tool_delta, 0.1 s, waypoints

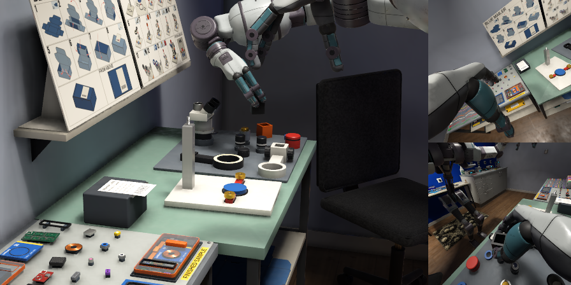R 133 486 2030, 59 81 4, 8 -1 -100, 33, tips 21 30 153, 30 83 154, 6 84 154. L 151 236 1268, 0 100 0, 98 0 -22, 119, tips 22 14 152, 30 -130 154, 6 -130 154. Base. Camera 662, 0 30 96, 100 -1 0

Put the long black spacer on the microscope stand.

R484576427460500554486t501517496i500489497m500494498 L500500499500500500500 B500500500
